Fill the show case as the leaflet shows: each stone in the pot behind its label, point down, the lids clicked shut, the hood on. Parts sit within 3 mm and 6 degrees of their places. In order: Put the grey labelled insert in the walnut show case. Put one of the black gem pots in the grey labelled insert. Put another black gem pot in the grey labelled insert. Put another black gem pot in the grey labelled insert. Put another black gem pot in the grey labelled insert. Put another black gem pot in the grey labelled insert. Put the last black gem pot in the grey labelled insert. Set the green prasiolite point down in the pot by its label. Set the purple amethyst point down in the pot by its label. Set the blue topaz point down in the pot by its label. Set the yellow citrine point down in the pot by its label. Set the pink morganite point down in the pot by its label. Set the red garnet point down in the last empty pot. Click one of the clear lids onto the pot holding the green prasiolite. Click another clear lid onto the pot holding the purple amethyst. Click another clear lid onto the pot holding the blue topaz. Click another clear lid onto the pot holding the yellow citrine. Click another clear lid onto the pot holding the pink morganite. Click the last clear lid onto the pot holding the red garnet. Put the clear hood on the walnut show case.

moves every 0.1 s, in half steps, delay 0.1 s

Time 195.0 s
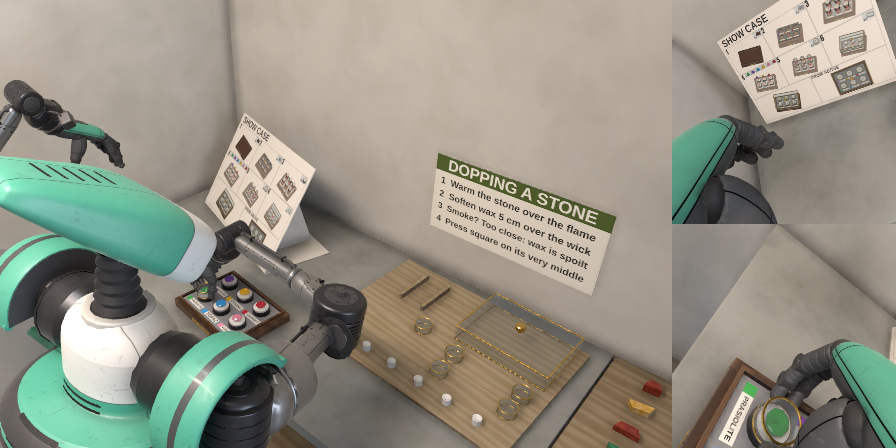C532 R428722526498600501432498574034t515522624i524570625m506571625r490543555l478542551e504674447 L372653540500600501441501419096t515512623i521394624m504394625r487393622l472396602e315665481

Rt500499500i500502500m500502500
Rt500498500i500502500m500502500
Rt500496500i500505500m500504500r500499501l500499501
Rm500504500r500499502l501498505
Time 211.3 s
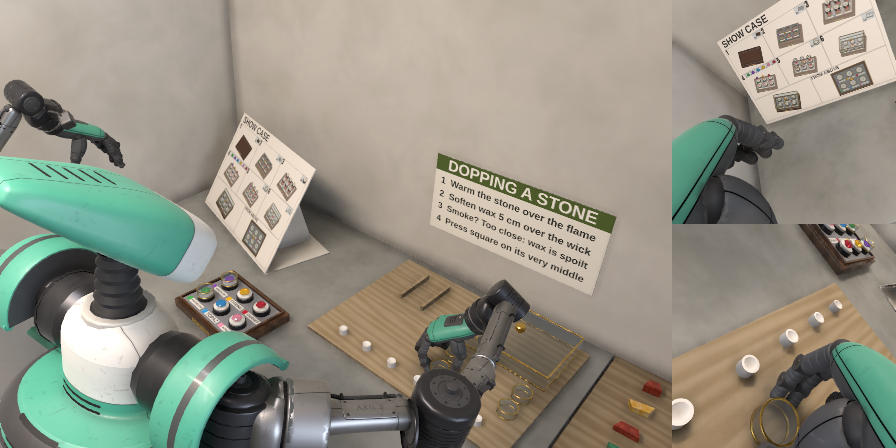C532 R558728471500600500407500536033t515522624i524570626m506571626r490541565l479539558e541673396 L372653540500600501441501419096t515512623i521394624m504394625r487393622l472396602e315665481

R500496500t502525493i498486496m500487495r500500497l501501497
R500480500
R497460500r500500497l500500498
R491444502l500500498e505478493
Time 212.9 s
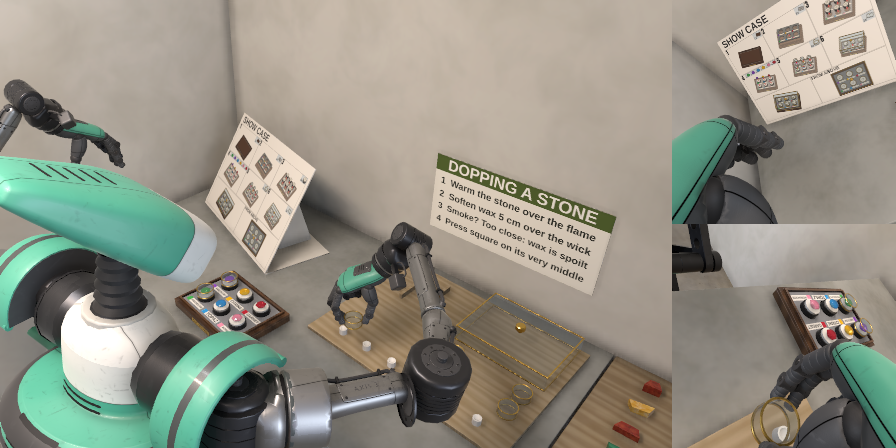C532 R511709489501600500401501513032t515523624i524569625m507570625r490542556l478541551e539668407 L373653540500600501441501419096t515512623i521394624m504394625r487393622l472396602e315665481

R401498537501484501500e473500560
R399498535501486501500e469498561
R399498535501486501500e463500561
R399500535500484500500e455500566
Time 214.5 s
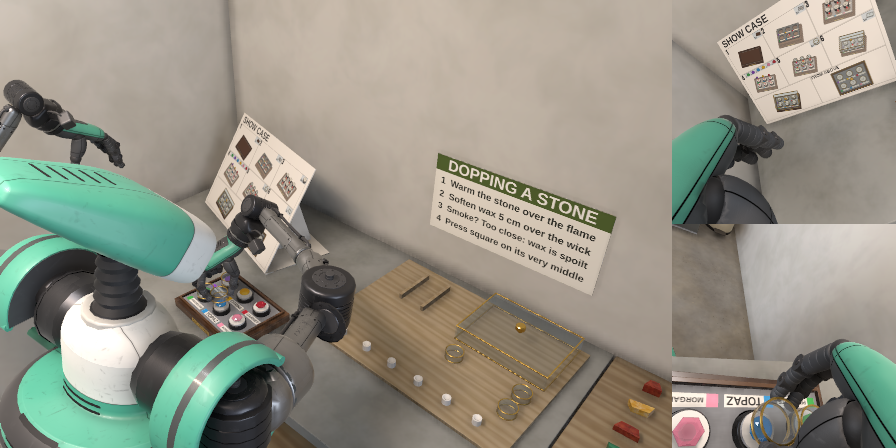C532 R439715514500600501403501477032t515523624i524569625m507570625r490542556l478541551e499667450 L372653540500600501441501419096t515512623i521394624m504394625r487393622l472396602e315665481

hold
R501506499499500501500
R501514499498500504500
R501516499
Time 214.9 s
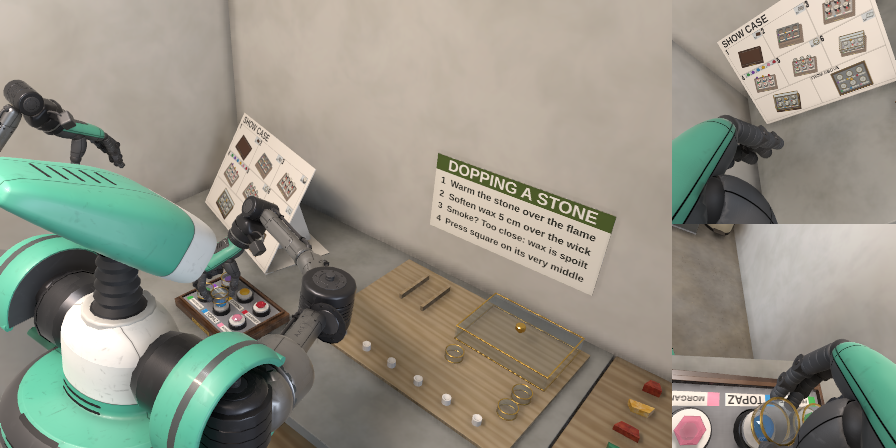C532 R439716514500600500403500477032t515523624i524569625m507570625r490542556l478541551e499667450 L372653540500600501441501419096t515512623i521394624m504394625r487393622l472396602e315665481

R501516499
R500512500
R500510500
R500508500
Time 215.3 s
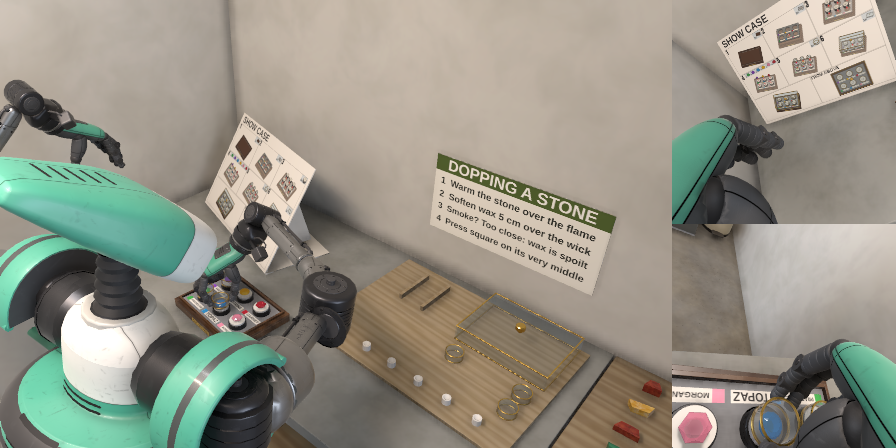C532 R439719514498600500403498477032t515523624i524569625m507570625r490542556l478541551e499670450 L372653540500600501441501419096t515512623i521394624m504394625r487393622l472396602e315665481

R501506499
R500506500
R500506500
R500508500
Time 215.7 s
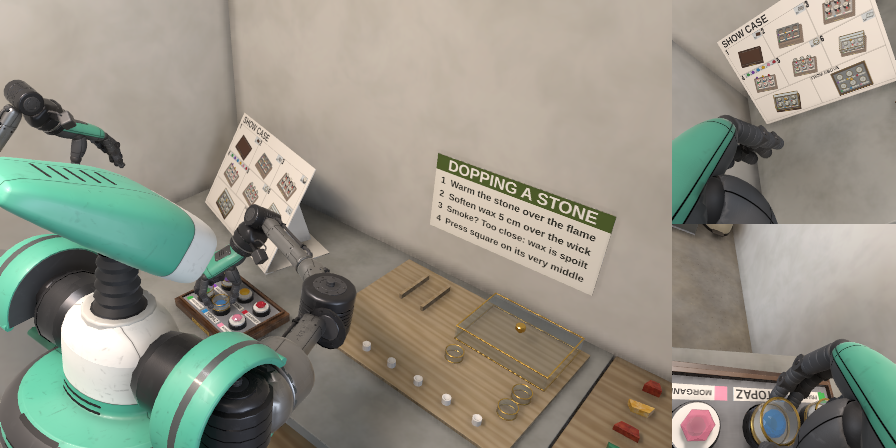C532 R439721514498600500403499478032t515523624i524569625m507570625r490542556l478541551e499670449 L372653540500600501441501419096t515512623i521394624m504394625r487393622l472396602e315665481

R501512499
R501516499
R500520500
R500524500499500499500
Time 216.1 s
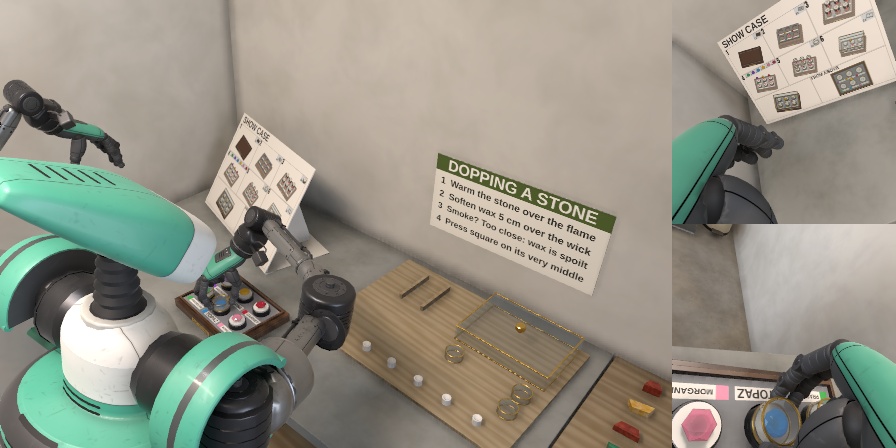C532 R439722514498600501403498478032t515522624i523569625m507570625r490542556l478541551e499671449 L372652540500600501441501419096t515512623i521394624m504394625r487393622l472396602e315665481

R500528500t504526493m499489497r500501499
Rt503526493m499488497
hold
hold
R503510500
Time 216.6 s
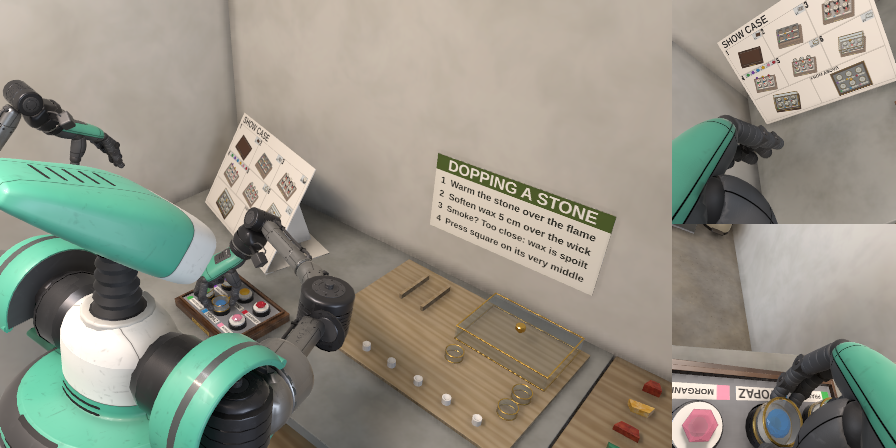C532 R439722514498600501403498478032t515522624i523568625m506568624r490543556l478541551e499671449 L372652539500600501441501419096t515512623i521394624m504394625r487393622l472396602e315665481

R503498500t502520495i499491498m500492498
R501494501t501507499i500497499m500497499
R501494501t500499500i500500499m500500499
R501494499t500499500i500501500m500501500
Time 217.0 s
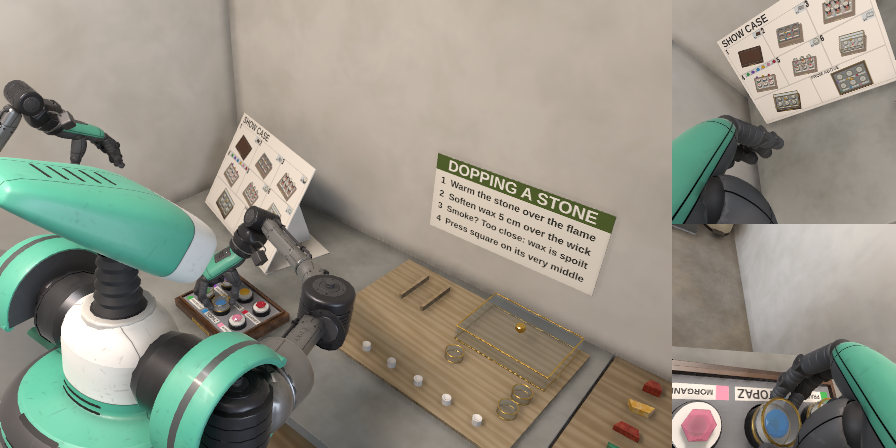C532 R439722514499600500403499478033t515521624i524569625m506569625r490543556l478541551e499671450 L372653540500600501441501419096t515512623i521394624m504394625r487393622l472396602e315665481

Rt500498500i500501500m500501500
Rt500498500i500502500m500502500
Rt500496500i500505500m500505500r500499501l500499501
Rr500499502l501498503
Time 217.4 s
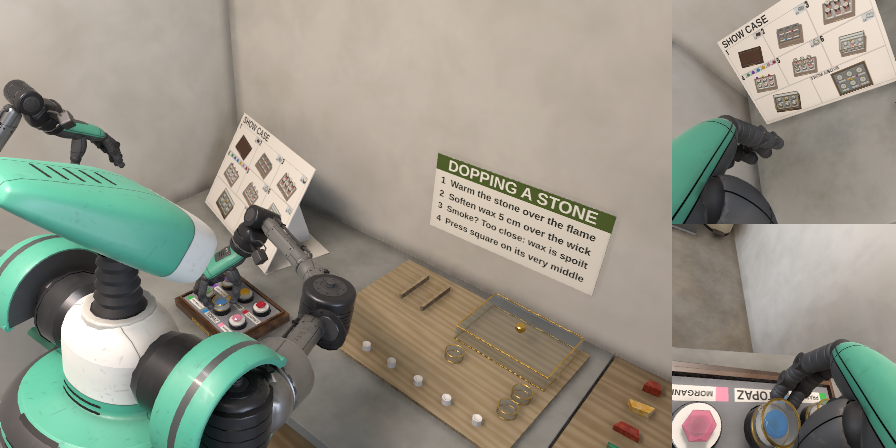C532 R439721514499600500403499478038t515518625i524571625m506571625r490543556l478541551e499671449 L372653540500600501441501419096t515512623i521394624m504394625r487393622l472396602e315665481

Rt500499500i500504501r500498506l500498505
R500496500t500499500i500503501m500503501r500499504e501492501
R500482500i500503500m500503500r500498504e501484501
R501466499r500498503l500501503
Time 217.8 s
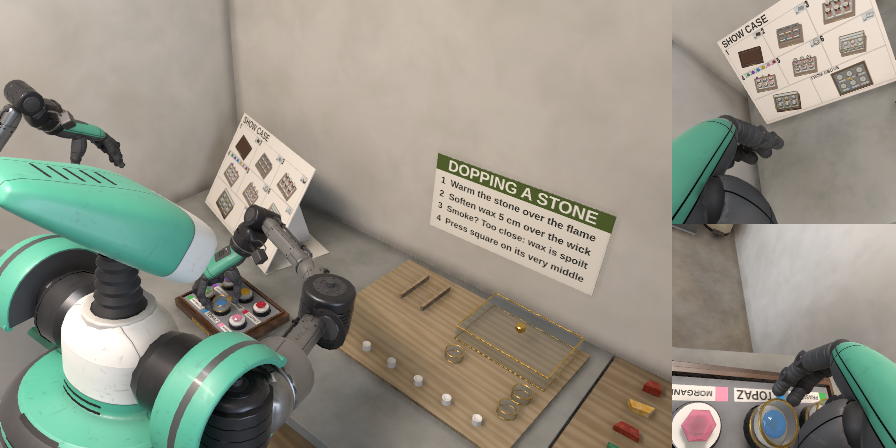C532 R439721514499600500403499478046t514516625i524577626m506576625r490541561l478539555e499670450 L372653540500600501441501419096t515512623i521394624m504394625r487393622l472396602e315665481

R507460496r500499503
R517466495l501500502
R540474490500504500500r500501502
R564482484500508500500l500500501
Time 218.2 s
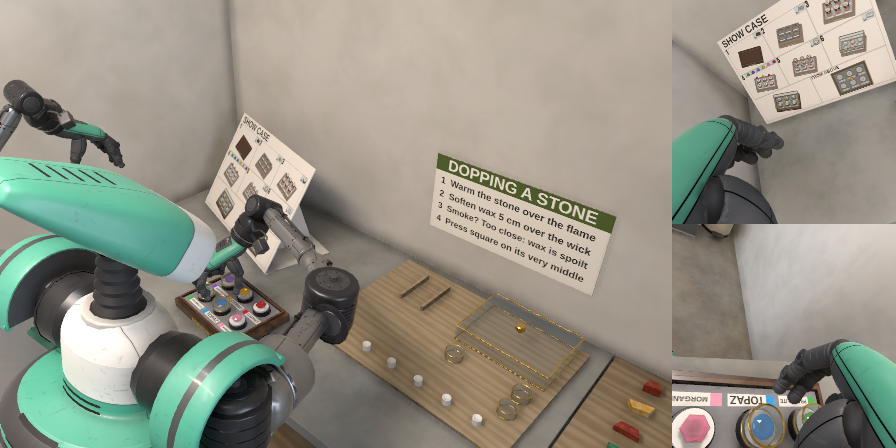C532 R441713514499600500403499478048t514515625i524578625m506578625r490539564l478540558e501667449 L372653540500600501441501419096t515512623i521394624m504394625r487393622l472396602e315665481

R587490480499514501500l500500501e570494458
R597494476499520501500
R602496475500524500500
R602498475499524499500
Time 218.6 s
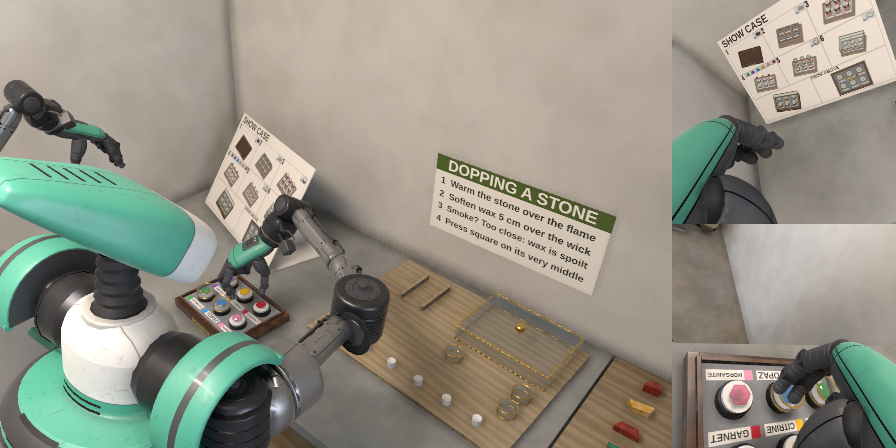C532 R458711510499600500401499488048t514515625i524578625m506578625r490540566l478540559e515666441 L372653540500600501441501419096t515512623i521394624m504394625r487393622l472396602e315665481

R602500475499526499500e559498438
R602500475500526500500e554494437
R602500475500524500500e547496438
R602500475499524499500e539498442
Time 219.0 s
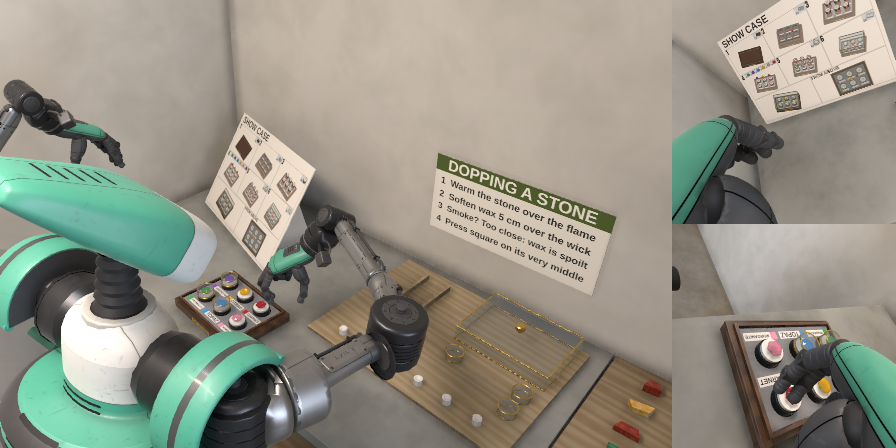C532 R480711504499600501400499507048t514515625i524578625m506578625r490540566l478540559e528666427 L372653540500600501441501419096t515512623i521394624m504394625r487393622l472396602e315665481

R602500475497524500500e534500442
R603498476500524500500e529498443
R603500476500526500500e525498447
R602500475499526499500e521498451
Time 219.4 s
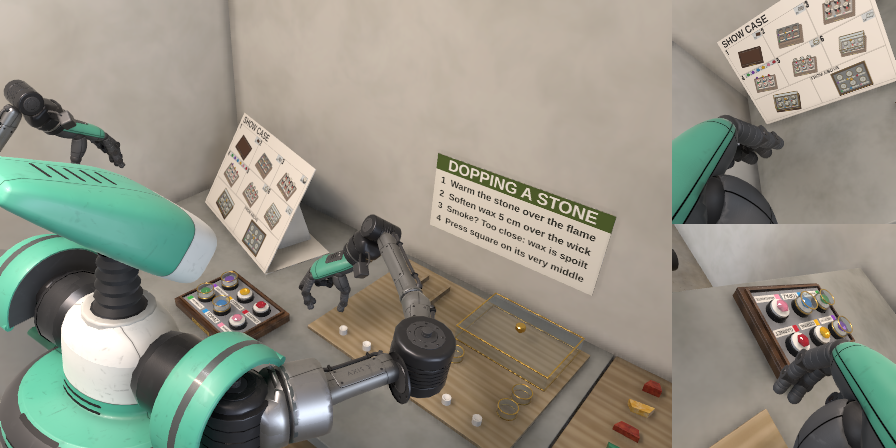C532 R502710499499600501403499525048t514515625i524578625m506578625r490540566l478540559e536666414 L372653540500600501441501419096t515512623i521394624m504394625r487393622l472396602e315665481

R602500475499524499500e518496457
R602500475499524499500
R602500475500524500500
R603500476500526500500
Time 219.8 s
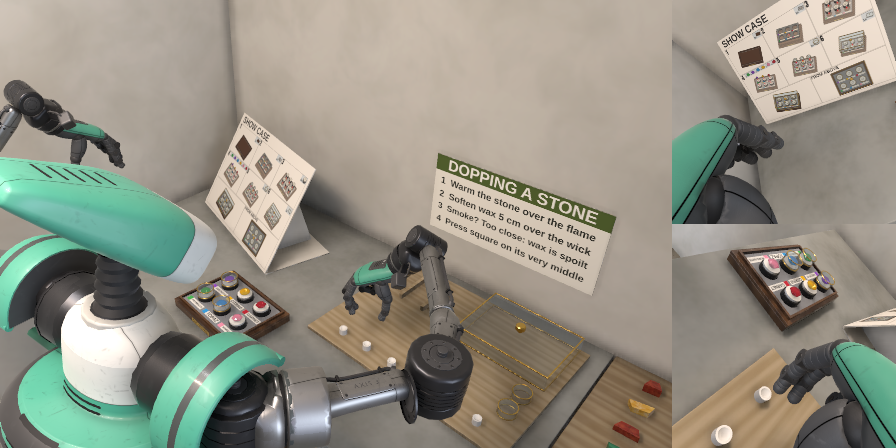C532 R524711493500600500410500543048t514515625i524578625m506578625r490540566l478540559e540665404 L372653540500600501441501419096t515512623i521394624m504394625r487393622l472396602e315665481

R602502475499526499500
R602502475499524499500e504492480
R602506475499524499500
R599508478500522497500
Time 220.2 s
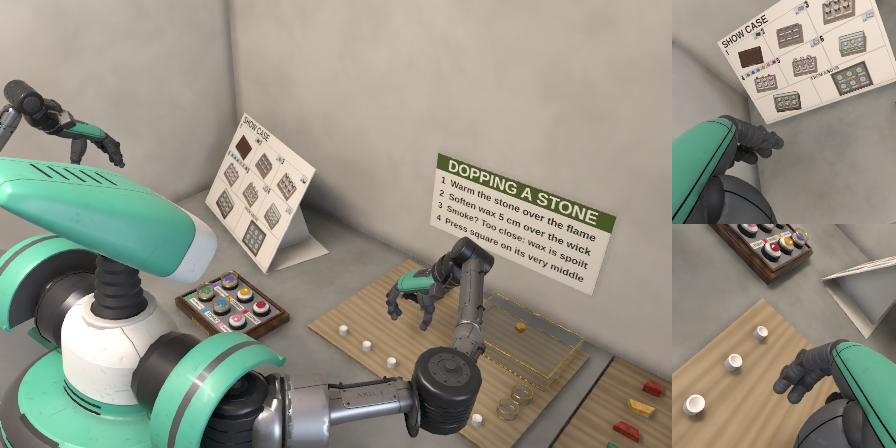C532 R546711488500600500419500559048t514515625i524578625m506578625r490540566l478540559e542665399 L372653540500600501441501419096t515512623i521394624m504394625r487393622l472396602e315665481

R587516480501516499500
R573522482500512500500
R546528488
R521526497
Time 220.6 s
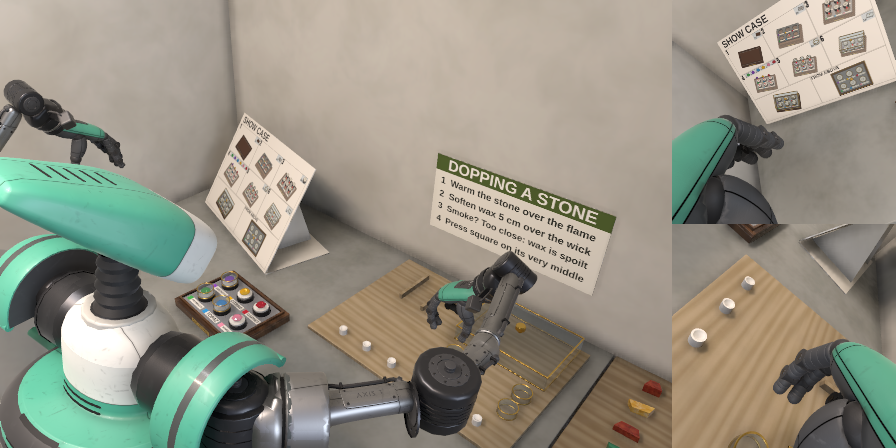C532 R565714483499600500428499569048t514515625i524578625m506578625r490540566l478540559e541666400 L373653540500600501441501419096t515512623i521394624m504394625r487393622l472396602e315665481

R507516499
hold
hold
hold
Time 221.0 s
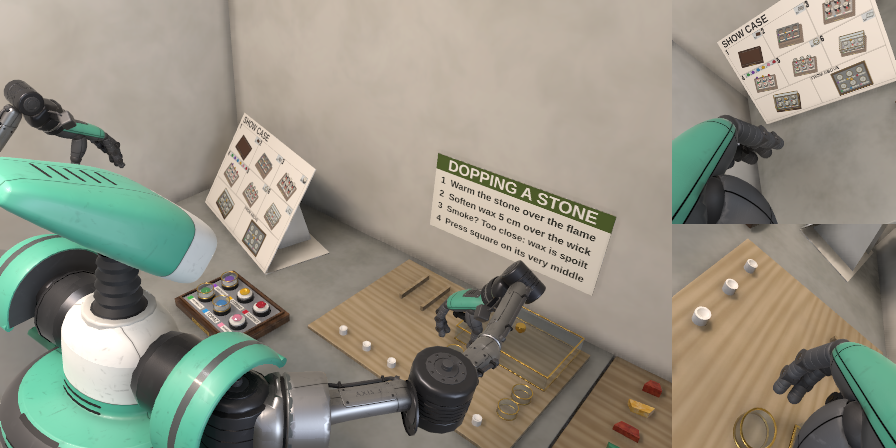C532 R568718483500600500428500569048t514515625i524578625m506578625r490540566l478540559e541667401 L372653540500600501441501419096t515512623i521394624m504394625r487393622l472396602e315665481

R499512501
R499524501
R500532500501500499500
R500534500t501503500i500497500m501498500
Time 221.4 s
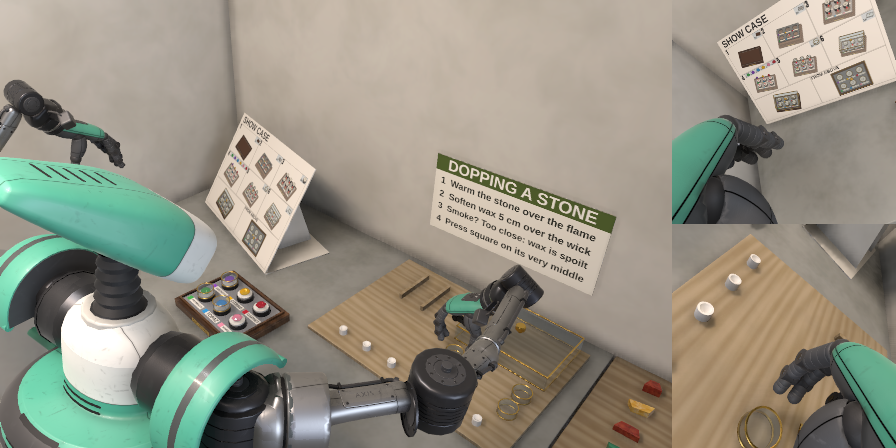C532 R568721483500600500428500569048t514515625i524578625m506578625r490540566l478540559e541669401 L372653540500600501441501419096t515512623i521394624m504394625r487393622l472396602e315665481

R500532500t501505500i500495500m501496500
R500524500t500505500m500496500e500502503
R500514500t500505500i500495500m500496500e500498503
Rt500504499i500496500m500496500
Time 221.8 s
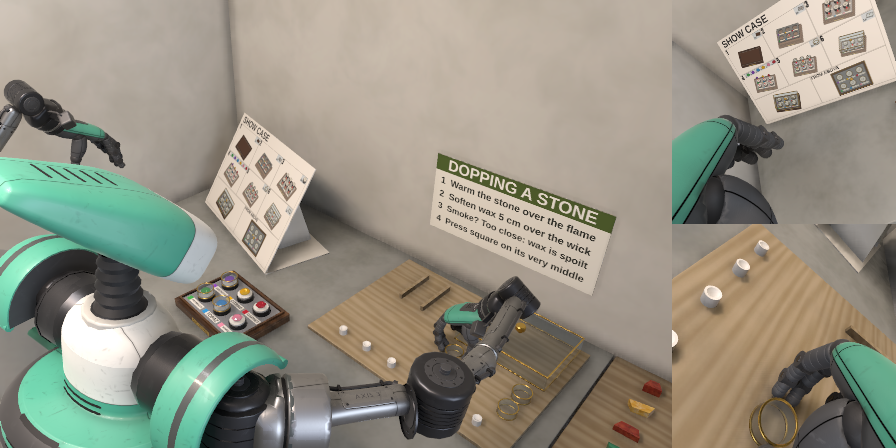C532 R568728483500600500428500569039t515520625i524574625m506575625r490540566l478540559e540671402 L373653540500600501441501419096t515512623i521394624m504394625r487393622l472396602e315665481

Rt500505499i500496500m500496500
Rt500499500i500501500m500496500
Rt500504500i499498500m500499500
Rt501514497i499493498m500495498r500501498l500500498
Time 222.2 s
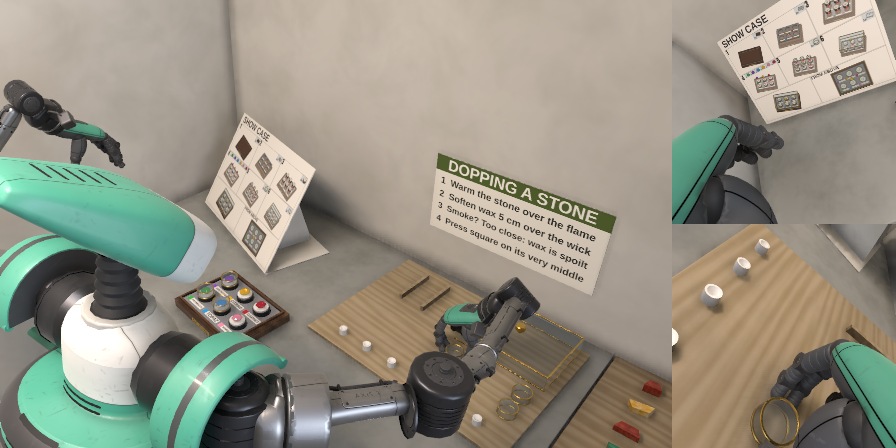C532 R568728483500600501428500569036t515520624i524572625m506571625r490540566l478540559e540671402 L372653540500600501441501419096t515512623i521394624m504394625r487393622l472396602e315665481

Rt502523494i499490498m499492497r500500497
Rt501517496i499492499m500493498l501500497
R499496499t501517496i499491498m500492498r500500497
R499482499t501517496i499490498m500491498r500500497l501501498
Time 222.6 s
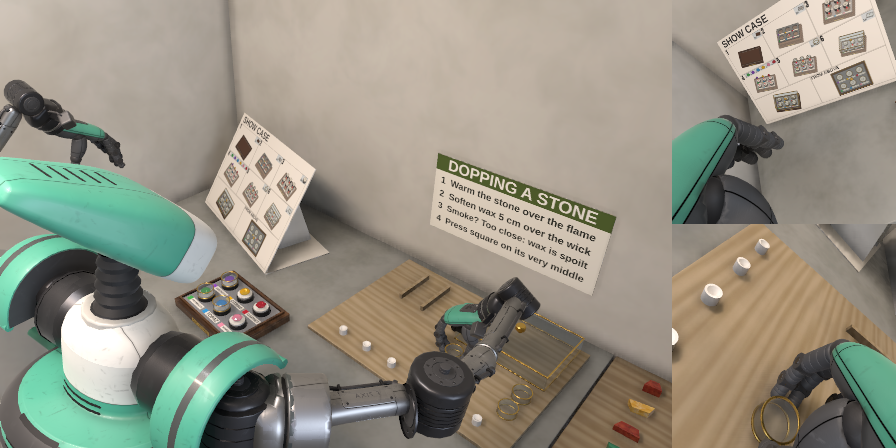C532 R568728483500600501428500569033t515523624i524571625m506571625r490540563l479540557e540671402 L372653540500600501441501419096t515512623i521394624m504394625r487393622l472396602e315665481

R500462500m500491497r500500497l500501498
R493444504t501519495r500500497l500500498
R480436508499498499500i499490498l500500498
R454444515499494499500t501520495m499491497r500501497l500501498
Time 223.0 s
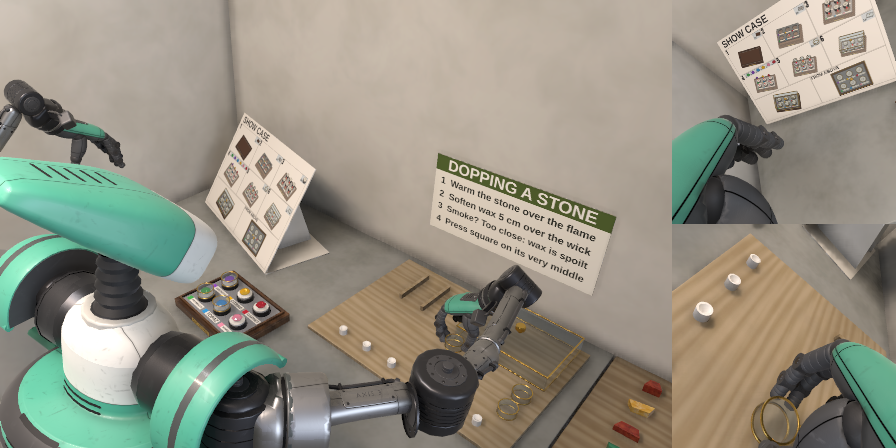C532 R567719483501600501428500569033t515523624i524571625m507571625r491540559l479540554e541668401 L373653540500600501441501419096t515512623i521394624m504394625r487393622l472396602e315665481

R428456525500488500500i498489498l500501498
R411470533500484500500t502521495m500490497l500501498e500488506
R402482535499482501500t502522494i498488497r499501499e497492514
R399492535499482501500m500489497e495496521
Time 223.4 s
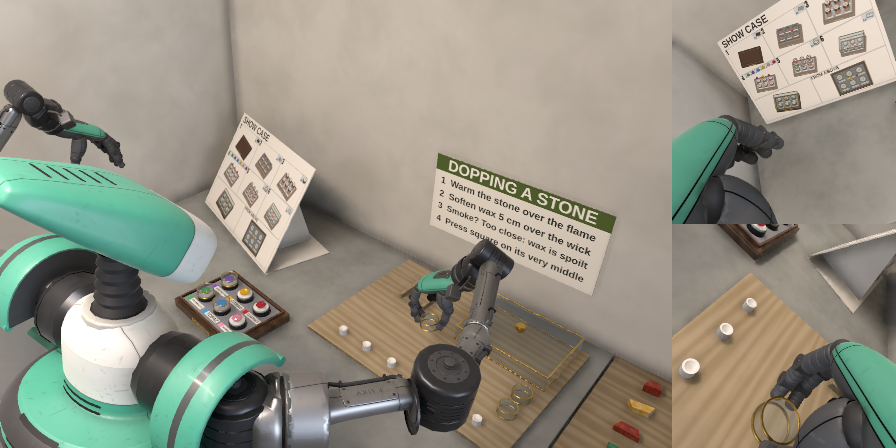C532 R551711489502600500422501562033t515523624i524571626m506571625r491541557l478541552e541665400 L372653540500600501441501419096t515512623i521394624m504394625r487393622l472396602e315665481

R402496535501480501500t502523494r499502499e493500525
R401498537501480501500t502524493e490502531
R399500535499480501500e487502539
R399500535499480501500e484500542
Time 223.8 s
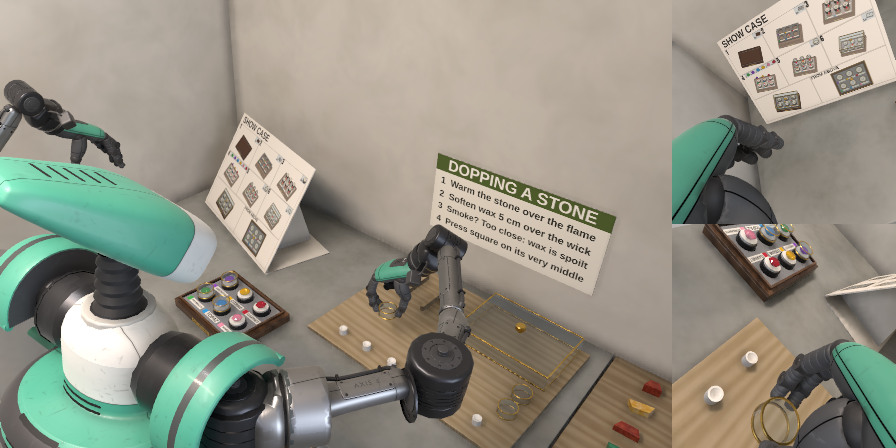C532 R530710497501600500414501550032t515523624i524570625m506571625r490543556l478542551e540664405 L372653540500600501441501419096t515512623i521394624m504394625r487393622l472396602e315665481

R401500537500482500500e481502544
R401500537501482501500e478502547
R401500534501480501500e475502550
R401500534500480500500e469502555
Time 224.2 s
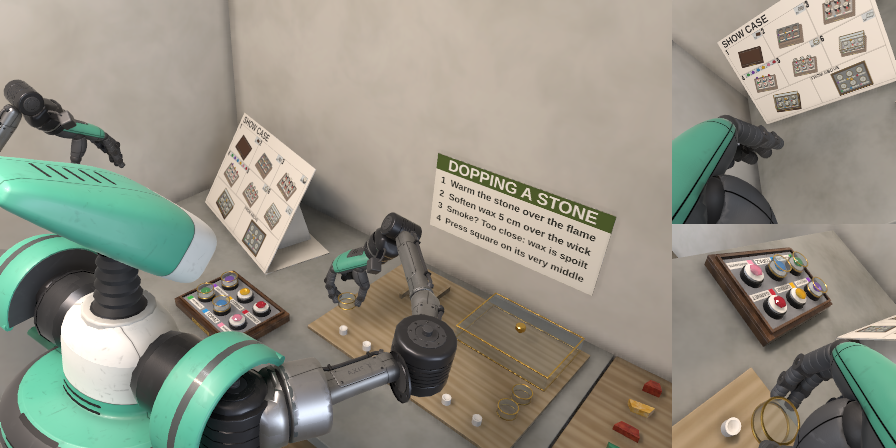C532 R508710505501600500407501537032t515523624i524571625m506571625r490543556l478542551e536664415 L372653540500600501441501419096t515512623i521394624m504394625r487393622l472396602e315665481

R401500537500480500500e463500558
R401500537500482500500e458500560
R401500537500482500500e451500561
R402500535501480501500e446500560
